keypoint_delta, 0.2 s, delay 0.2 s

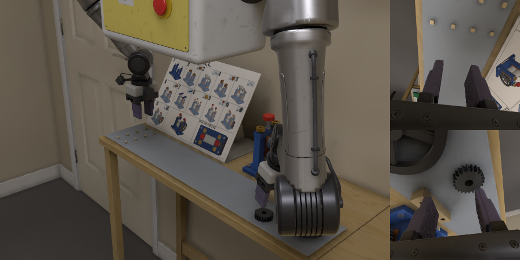R 197 608 977, -12 98 17, -89 -3 -46, 55. L -170 550 1401, 0 100 0, 75 0 66, 34. Base. Camera 668, 0 40 92, 100 -1 0

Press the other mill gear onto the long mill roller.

R466508505528503458527507460 L500500500 B500500500
